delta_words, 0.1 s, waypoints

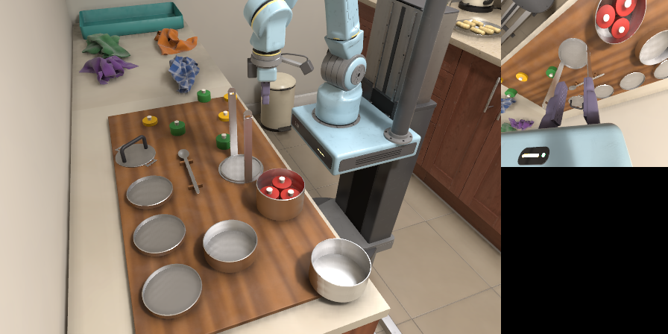R 34 430 803, 0 100 0, 4 0 -100, 27. Base. Camera 1544, 0 62 78, 100 0 0

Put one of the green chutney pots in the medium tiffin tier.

R left 30 away 50 cw 17
